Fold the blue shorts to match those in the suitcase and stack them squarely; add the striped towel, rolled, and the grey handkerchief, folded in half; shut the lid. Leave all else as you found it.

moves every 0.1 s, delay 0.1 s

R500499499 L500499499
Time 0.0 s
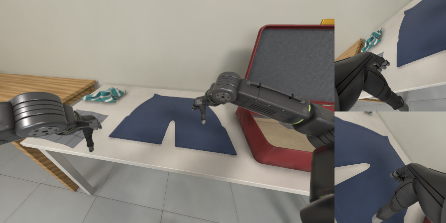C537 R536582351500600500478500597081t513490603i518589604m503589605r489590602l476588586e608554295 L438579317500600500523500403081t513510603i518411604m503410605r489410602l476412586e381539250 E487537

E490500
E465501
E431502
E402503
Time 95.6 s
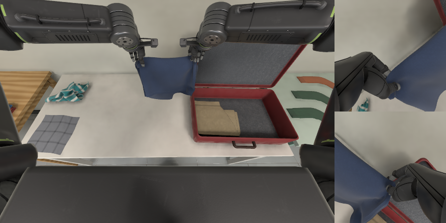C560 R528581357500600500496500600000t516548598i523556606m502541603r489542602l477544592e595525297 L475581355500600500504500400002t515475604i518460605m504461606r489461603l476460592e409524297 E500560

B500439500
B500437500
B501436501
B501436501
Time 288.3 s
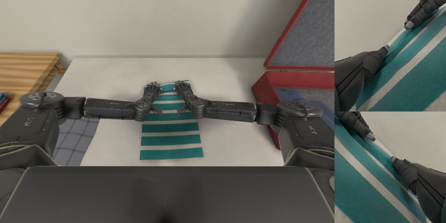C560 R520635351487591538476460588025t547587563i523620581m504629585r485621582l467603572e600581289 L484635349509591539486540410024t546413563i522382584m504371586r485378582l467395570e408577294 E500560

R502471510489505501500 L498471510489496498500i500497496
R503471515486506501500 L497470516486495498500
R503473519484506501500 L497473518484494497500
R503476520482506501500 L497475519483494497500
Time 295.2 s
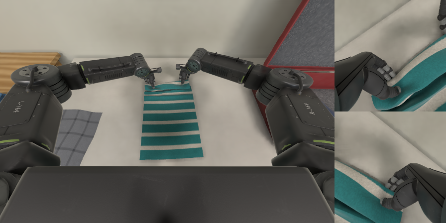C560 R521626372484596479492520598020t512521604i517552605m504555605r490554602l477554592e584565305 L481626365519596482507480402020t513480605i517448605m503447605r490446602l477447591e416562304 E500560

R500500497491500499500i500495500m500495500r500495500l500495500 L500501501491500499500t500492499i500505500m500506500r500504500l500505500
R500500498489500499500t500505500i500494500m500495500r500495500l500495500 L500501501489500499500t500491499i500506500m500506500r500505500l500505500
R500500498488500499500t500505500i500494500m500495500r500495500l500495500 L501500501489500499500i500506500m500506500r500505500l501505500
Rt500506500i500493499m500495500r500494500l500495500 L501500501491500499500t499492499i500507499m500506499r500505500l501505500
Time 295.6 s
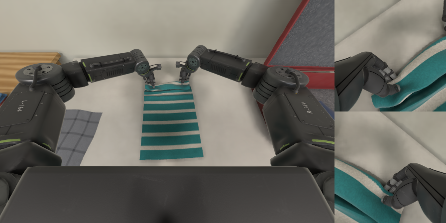C560 R522626371485594470493530595010t512526605i518547606m504549605r490548602l477548592e581565307 L481626365520594472507470405010t513476605i517453606m503453606r489451602l476454592e418562305 E500560

R500500498495500500500t500507500i500493498m500495500r500494500l500494500 Lt500492499i500507498m500507499r500505500l500505500
R500499498t501508499m500495500r500494499 Lt500494499i500504499m501503499r500506500
Rt501504499m500495500 Lt501486496i499507498m501505498r500506500l500502500
Ri500497499m500494499 Lt502479493i499510496m501506497
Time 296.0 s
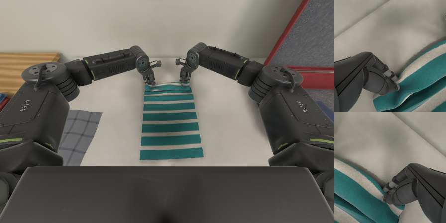C560 R522626370485591462493537593005t512527606i518543606m504545606r490541603l476541592e578565307 L481626366521591465507463407003t513474606i518458605m503457606r489457602l476460592e421562306 E500560

Rt501510497i499496498m500498498 Lt502476491i499511495m501507496
Rt502518495i499493497m500497497r500499500
Rt503524492i498489496m500496497 Li498511495m500507496
Rt503524491i498488495m500494497
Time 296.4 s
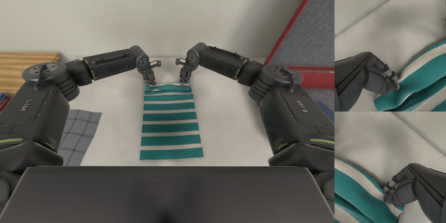C560 R522626370485591462493537593003t512528605i518543606m504543606r490539602l476540592e578565308 L481626366521591465507463407001t514472605i520459605m504458606r489461602l477460592e421562306 E500560

Ri499487495
hold
Lm502507497
Rt503524491m501493497
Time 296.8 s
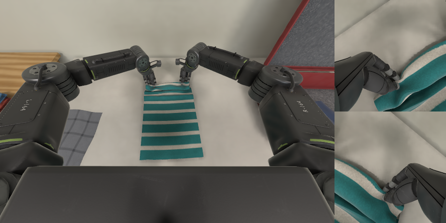C560 R522626370485591462493537593002t512528605i519542606m503544606r489539602l476540592e578565308 L481626366521591465507463407000t514472605i522460605m502458606r489461602l477460592e421562306 E500560

hold
hold
R501500502 L500500503
R501499505t502525491 L500500508501501501500
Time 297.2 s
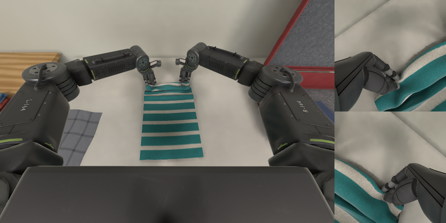C560 R522626371485591462493537593002t513528606i521542605m503544606r489539602l476540592e578565308 L481626366521591465507463407000t514472605i522460605m503458606r489461602l477460592e421562306 E500560

R501499507501501500500 L500499514502502501500
R501497509502502500500 L501497517502502501500
R500496508 L501496516502502501500
R501495507503502500500 L501495513503502501500
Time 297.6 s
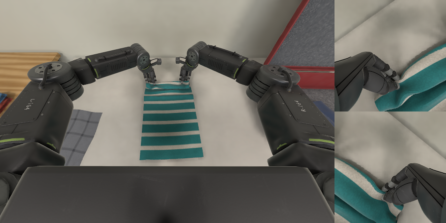C560 R522626373485592463494536593002t513529606i521542605m503544607r489539602l476540592e577565308 L481626370519592465505464407000t514472605i522460605m503458606r489461602l477460592e424562307 E500560

R501494503506502499500 L500494507506502501500
R500492499509502500500i496488495e511493498 L500492502509501501500
R500490495512501500500m501492496 L500490497513501501500
R500488492515501501500 L500488493515501500500e480490494
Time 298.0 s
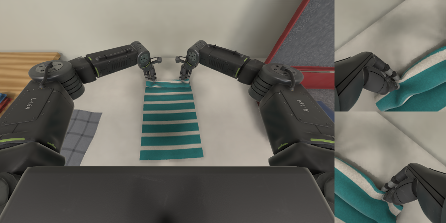C560 R522624374484594470496530595002t513528606i522541605m503545607r489539602l476540592e578563308 L481624373518594471504470405000t514472605i522460605m503458606r489461602l477460592e425561307 E500560

R500487490517500501500 L500487490517500500500e480492494
R500488488518500501500i494490496 L500488488518500500500e480494493
R500490486518500501500 L501490486518500500500
R500492485518500501500i495489495 L500491485518501500500
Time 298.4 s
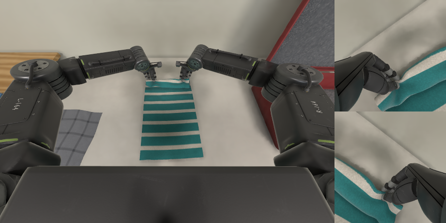C560 R522621372484598488497512599002t512529606i520542605m504545607r489539602l476540592e586561305 L481621371517598489504489401000t514472605i522460605m503458606r489461602l477460592e418559305 E500560

R500493484518500501500 L500492484518501500500
R499494483518499501500 L500493483518500500500
R499494482518499501500i498488495 L501495482518500500500
R500496481518500501500 L501497482518500500500
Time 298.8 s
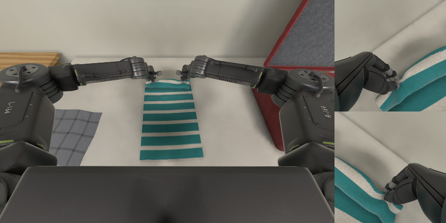C560 R522618368483598508496491600002t512529606i518542605m504545607r489539602l476540592e593563301 L481618367516598509504509400000t514471605i522460605m503458606r489461602l477460592e411560302 E500560

R500498482518500501500 L501498482518500500500
R500500482518500501500 L501500482518500500500
R500501483518500501500 L500502483518500501500e492515491
R500503484518500501500 L500503484518500501500e495516492
